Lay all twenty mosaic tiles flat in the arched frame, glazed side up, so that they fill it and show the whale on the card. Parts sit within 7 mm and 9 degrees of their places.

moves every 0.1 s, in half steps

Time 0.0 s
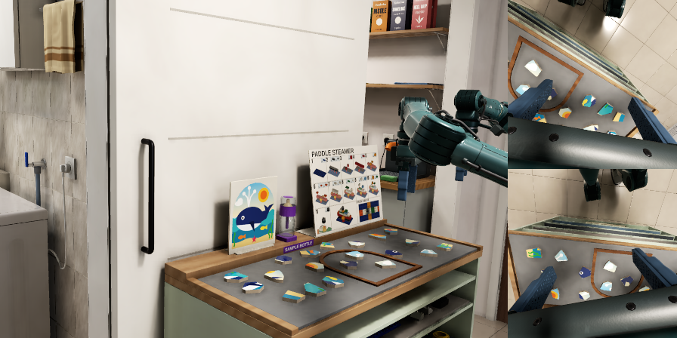C509 R649560609500600500454500411110e701518661 L598568567501600500455500411110e587524493

hold
R500506500 L500506500
R500518500e500518500 L500518500e500518500
R500534500e500536500 L500534500e500536500
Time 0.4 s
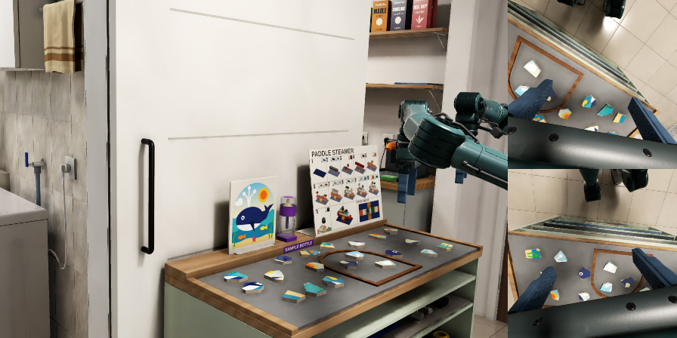C509 R649563609500600500454500411110e701519661 L598570567501600500455500411110e587526493

R500546500e500546500 L500548500e500546500
R500554500e499548503 L500554500e497548499
R500548500e501544502 L500548500e499544498
R500542500e500542500 L500542500e500542500
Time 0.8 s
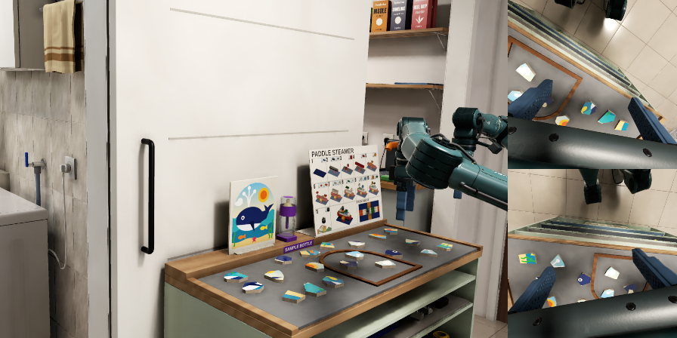C509 R649573609500600500454500411110e701529661 L598581567501600500455500411110e587536493

R500540500e500540500 L500540500e500540500
R500538500e500540500 L500538500e500540500
R500526500e501534497 L500526500e503534501
L500510500
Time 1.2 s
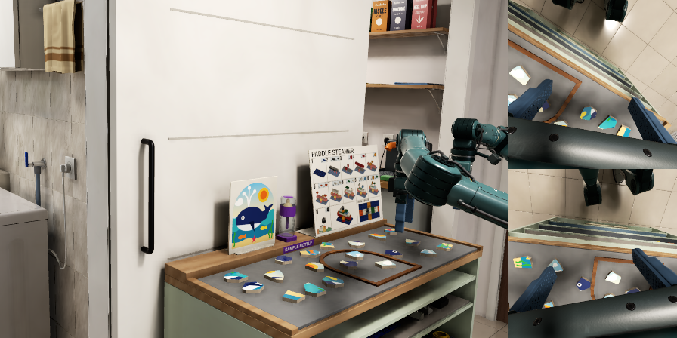C509 R649580609500600500454500411110e701537661 L598588567501600500455500411110e587544493

R500500500
hold
hold
hold
B501501499
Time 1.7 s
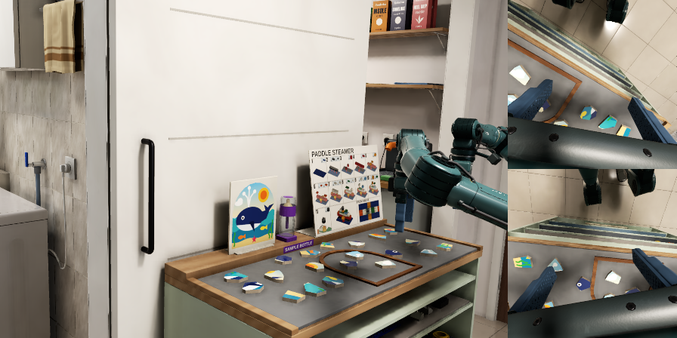C509 R649580609500600500454500411110e701538661 L598587567501600500455500411110e587544493

B505505494
B511511485
B518518475
B524524467
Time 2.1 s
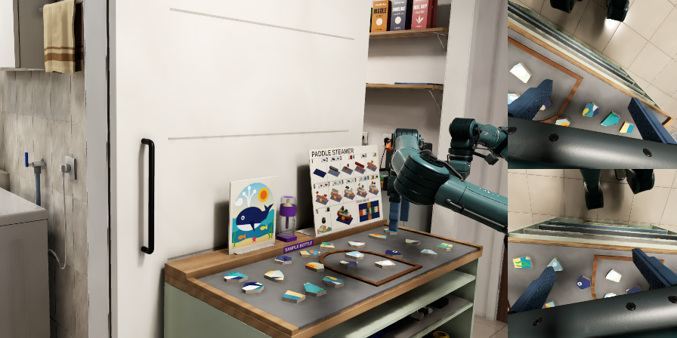C509 R647580609500600500451500413110e700538659 L594587569500600500451500413110e580544496

B530529460
B533532456
B534533454
B533532455
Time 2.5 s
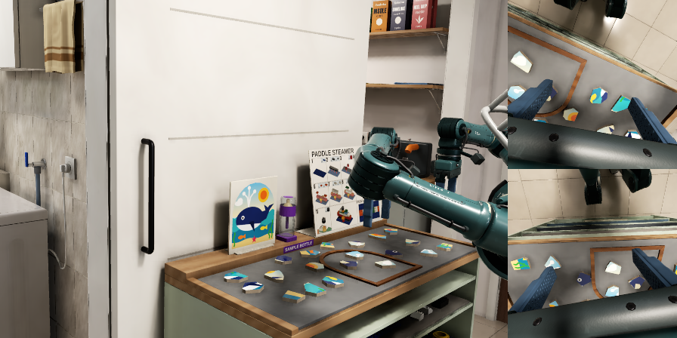C509 R638580610500600500440500420110e698538652 L581588576501600500441500419110e558544506

B531530457
B528527461
B524523468
B518518476
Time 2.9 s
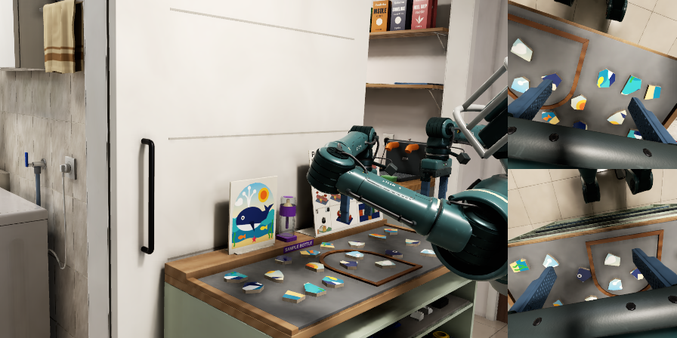C509 R631580611500600500431500427110e695538646 L570588585501600500432500427110e539544517

B510510486
hold
hold
hold
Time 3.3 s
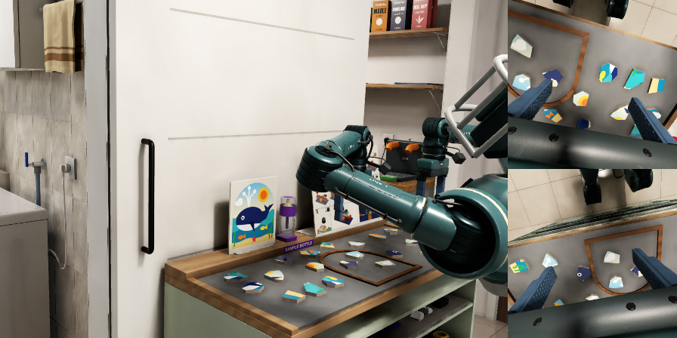C509 R630580612500600500429500429110e694538645 L568587587501600500430500429110e535544520

hold
hold
hold
R490510506500508500460 L492506502500492500460
R476524514500516500500 L483512507500480500460
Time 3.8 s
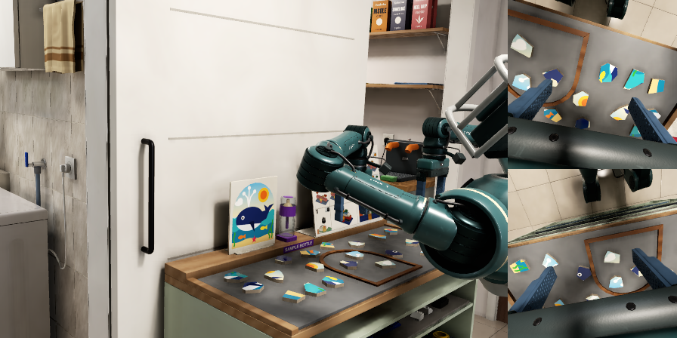C509 R629580612500600500429500429110e694538646 L568588587501600500430500428110e535544520

R456542527500528500500 L472520511500464500460
R440558536501540502500 L462528514500452500464
R427572545501550502500e448512509 L451536518500440500500
R416582551500556500500e438514507 L444540522500432500500
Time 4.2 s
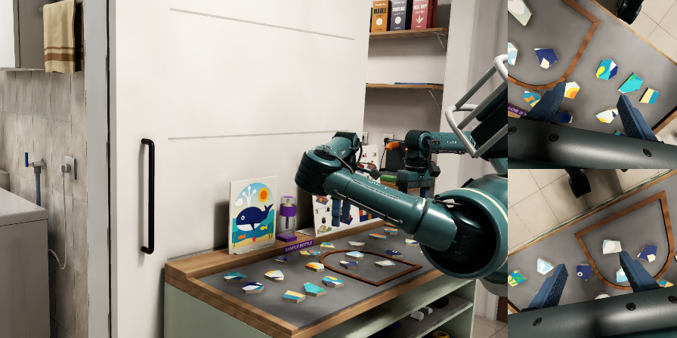C509 R619590618500600500414500448075e686540647 L561592589501600500454500411075e534547520

R411586554500558500500e428520506 L444542522500430500500
R408588553501560502500e424526503 L444542522500430500500
R410586552501560502500 L444540522501430502500
R413582553501558502500 L443542520501428502500
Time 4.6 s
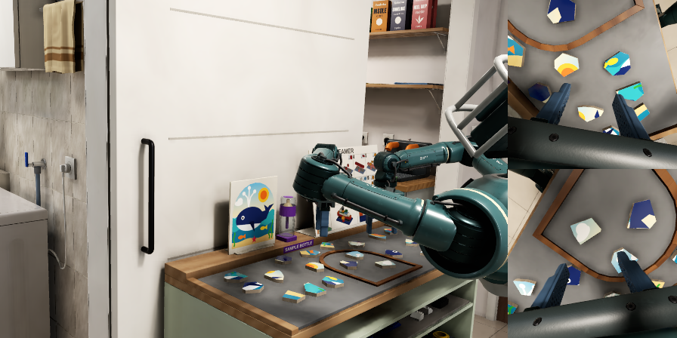C509 R600608629501600500401501489070e669546648 L549601594501600500504500400062e534550521

R423574547502552503500 L443542520500428500500
R435562539502544503500 L444542522500430500500
R453542526501530502500 L444540522500430500500e504514520
R472524516501518502500 L445540521501430502500
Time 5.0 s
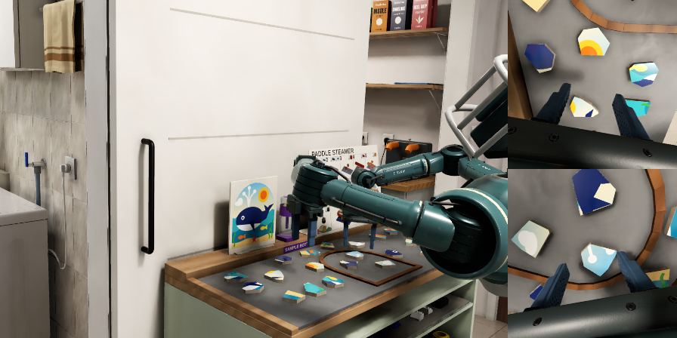C509 R585623639501600500403501526070e657553647 L536611599501600499559499419062e534554524

R486510508 L444540522501428502500
L445540521500432500500
L451538518500438500500
R500500500500500500500 L460530515501448502500
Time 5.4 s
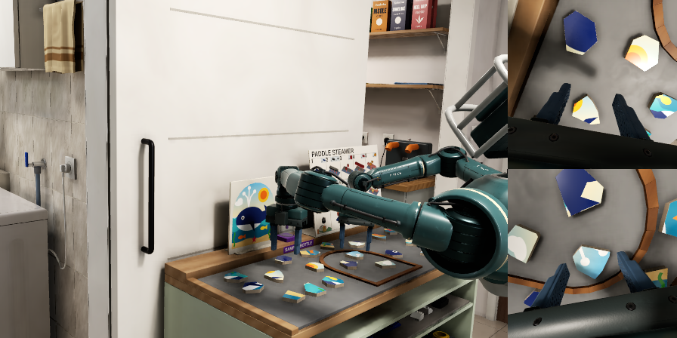C509 R583625640500600500404500529070e655553646 L525619603501600499588499453062e536559530

L474518510501466502500
L483512507501480502500
L493506504500490500500
hold
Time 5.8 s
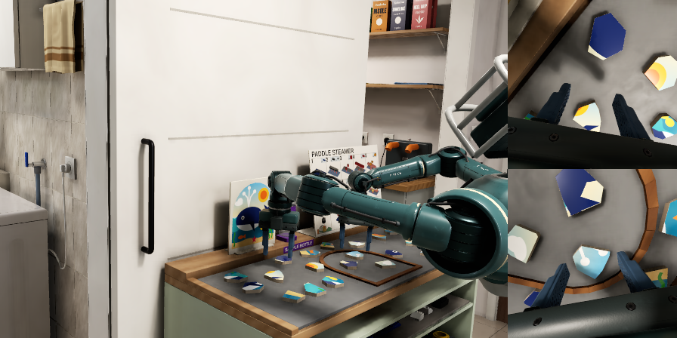C509 R583625640500600500404500529070e655554646 L520623605501600500597499475062e537561532

L500500500
hold
R500502500
R500510500500502500500
R500520500
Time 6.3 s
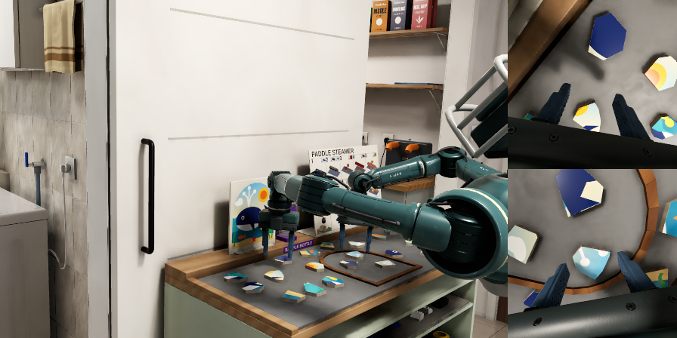C509 R583626640500600500404500530070e655554646 L520623605501600500597499475062e537561532

R500524500500502500500
R500520500
R500514500
R500506500500500500483
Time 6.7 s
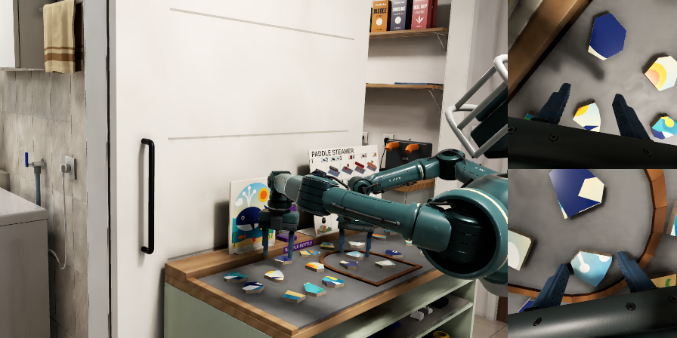C509 R583630640500600500405500530070e655556647 L520623605501600500597499475062e537561532

R500502500
hold
hold
R500498500
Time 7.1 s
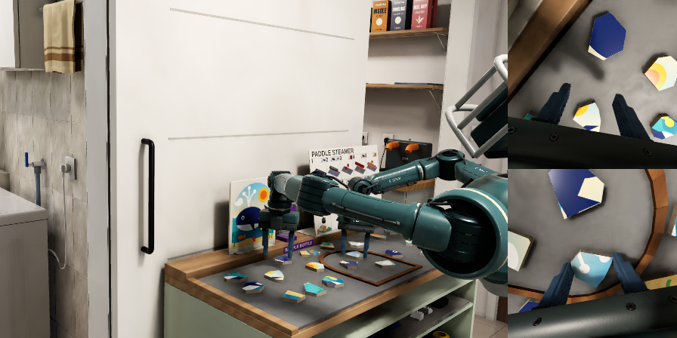C509 R583630640500600500405500531057e655556647 L520623605501600500597499475062e537561532

R500490500
R498478501
R486470499500494500500
R469468497500488500500
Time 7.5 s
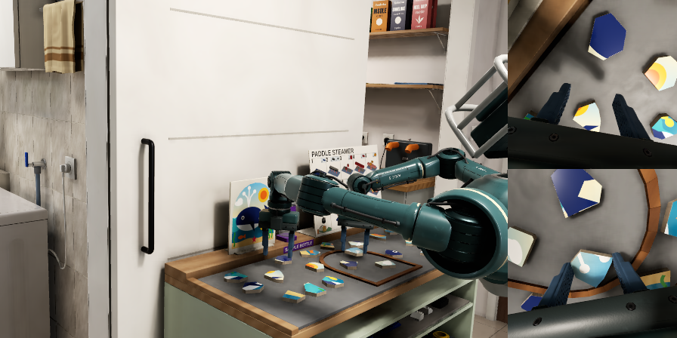C509 R582626640500600500404500529057e654555646 L520623605501600500597499475062e537561532

R444480494500480500500e450496475
R430494493500474500500
R442506495500478500500
R464508497500486500500
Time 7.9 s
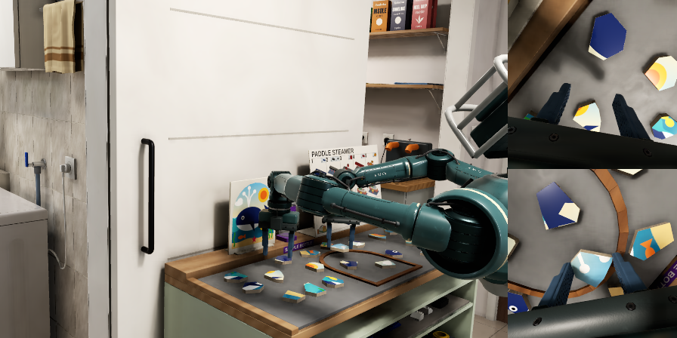C509 R570624639501600500401501514057e643556640 L520623605501600500597499475062e537561532

R484504500
R495502498
R500500500501500502500
R500500500
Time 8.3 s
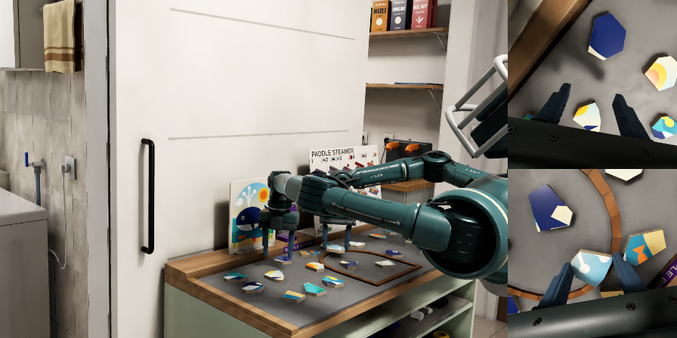C509 R568625638500600500401500511057e641557639 L520623605501600500597499475062e537561532

hold
R500500500
R502508499
R502514499
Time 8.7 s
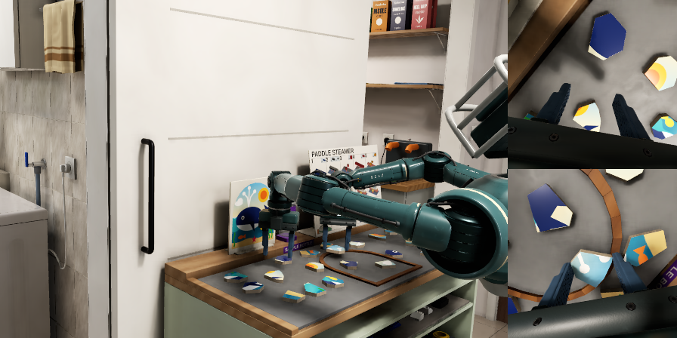C509 R568626638500600500401500511057e641557640 L520623605501600500597499475062e537561532

R503518501
R503516501
R500514500
R498512501
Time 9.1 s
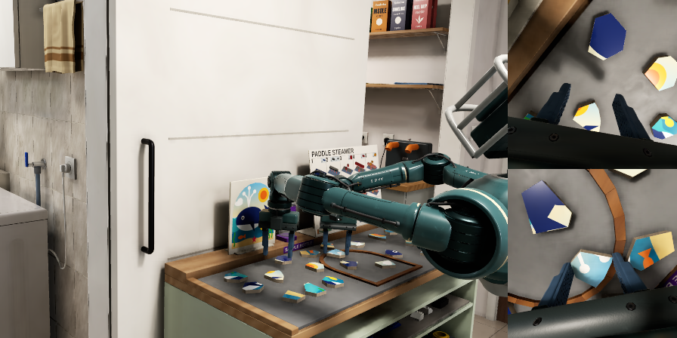C509 R568629638500600500401500511057e641559640 L520623605501600500597499475062e537561532

R498508501
R498504501500500500510
R500500500500500500505
hold
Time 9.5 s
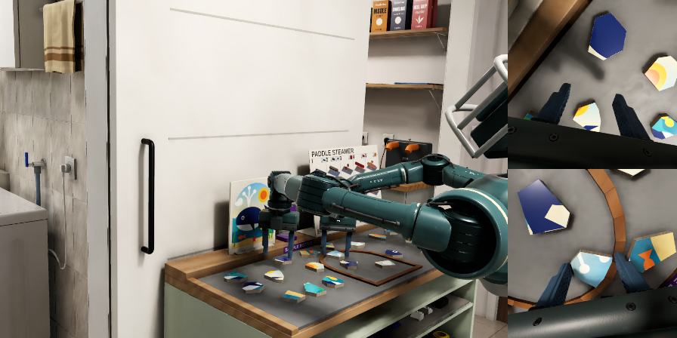C509 R568630639500600500401500511062e641559640 L520623605501600500597499475062e537561532

hold
R500498500
R500492500
R501482497
R503472489500502500503
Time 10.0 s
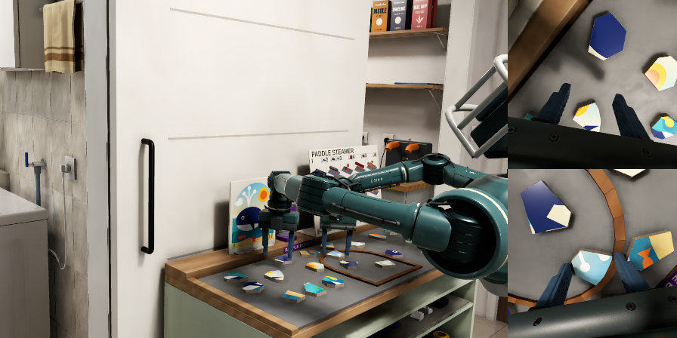C509 R568628638500600500401500511062e641558640 L520623605501600500597499475062e537561532

R509468475500506500500
R518472454500510500500
R522480437500514500500
R525496429499516498500
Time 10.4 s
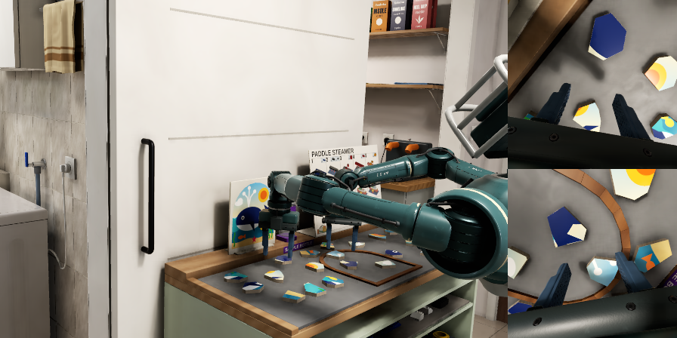C509 R570623631500600500401500516065e643553640 L520623605501600500597499475062e537561532

R523510435499514498500e503484496
R518514454500510500500
R510512469500506500500
hold
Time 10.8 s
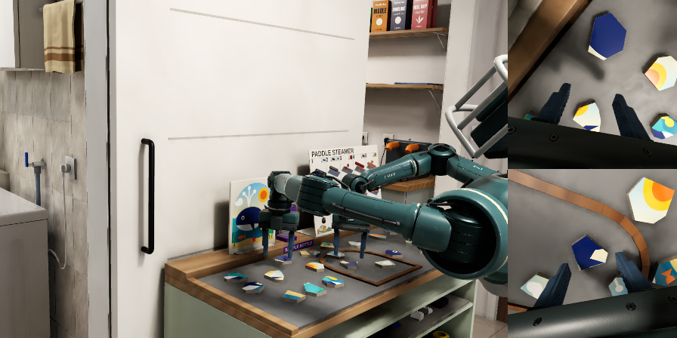C509 R575624619500600501403500526065e644551640 L520623605501600500597499475062e537561532

hold
hold
hold
R500512500
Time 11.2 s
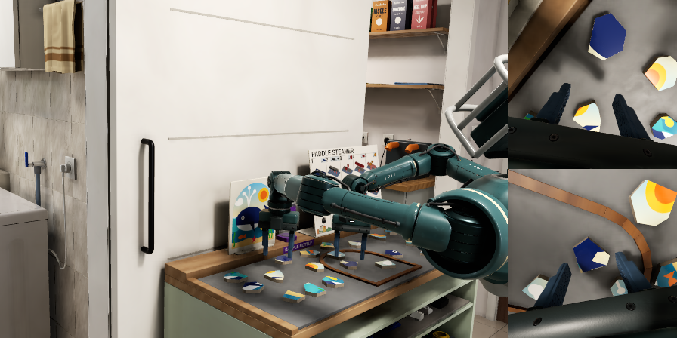C509 R575625619500600501403500526065e643551640 L520623605501600500597499475062e537561532

R498522501498502501500
R498524501
R498518501
R499512498
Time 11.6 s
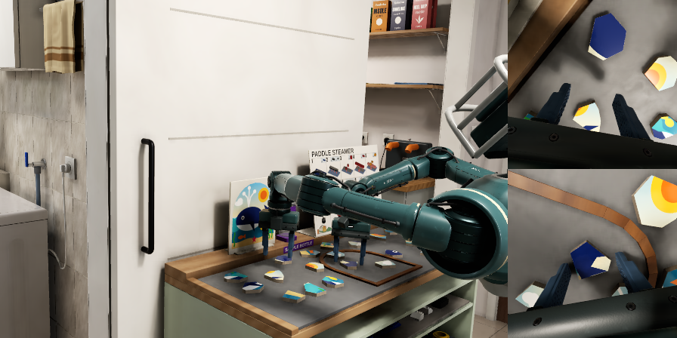C509 R574629619500600500404500527065e643554640 L520623605501600500597499475062e537561532

R500508500500500500482
hold
hold
hold
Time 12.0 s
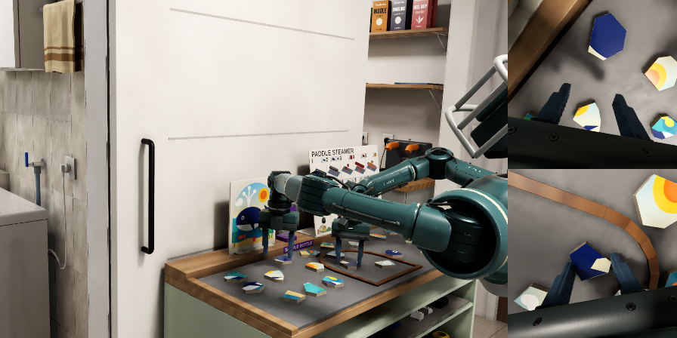C509 R574630619500600500404500527051e643554640 L520623605501600500597499475062e537561532

R500498500
R500488500
R501478502
R512470509500494500500
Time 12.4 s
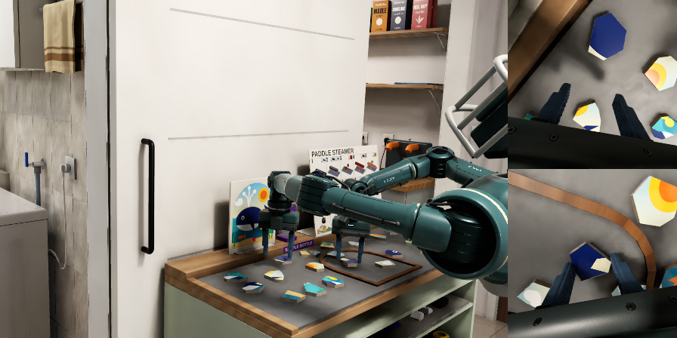C509 R575627619500600500403500526051e643553640 L520623605501600500597499475062e537561532

R527468519500488500500
R549472535500478500500
R566480548501472497500
R571496554501468497500
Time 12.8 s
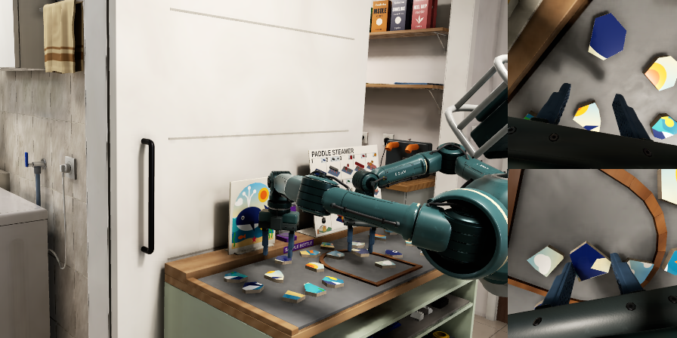C509 R586622627500600500400500509051e654551645 L520623605501600500597499475062e537561532

R566510548500470500500e569502526
R550516536500478500500
R531510522500486500500
R514506508
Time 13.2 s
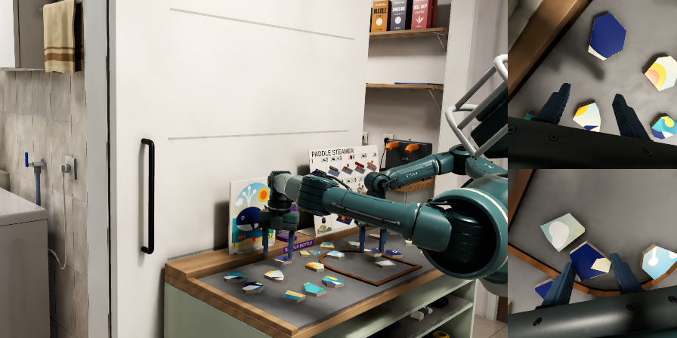C509 R595624634500600500400500495051e665552649 L520623605501600500597499475062e537561532

hold
hold
hold
R498508501 L506500515
R498514501 L514504533501500502500
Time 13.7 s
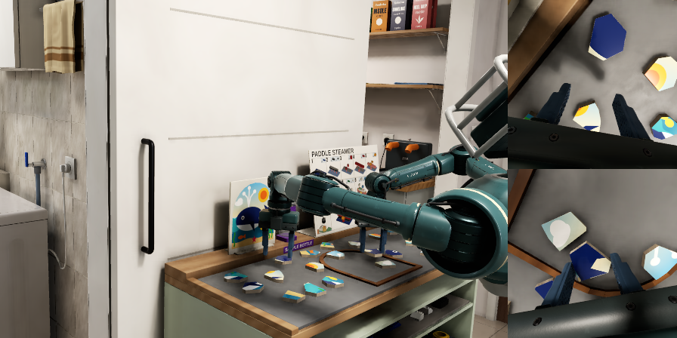C509 R595625634500600500400500495051e666552649 L520623606501600500597499475062e537561533

R500518500 L521510559
R500518500 L524514571
R500516500 L521516559
R500512500 L513512536500500500500
